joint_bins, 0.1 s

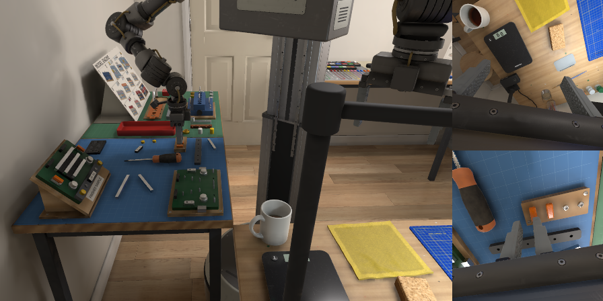R joints 34 53 -95 121 -54 -51 12, 206 -300 56, -1 2 -100, -78 -63 0, 18. L joints -42 132 17 127 -47 7 152, 398 412 363, 0 0 -100, 0 100 0, 110. Torso joints 925. Camera 998 479 590, -72 -51 -47, -59 81 2

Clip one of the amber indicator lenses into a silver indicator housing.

127 128 128 127 130 128 126 41 128 128 128 128 128 128 128 255 128
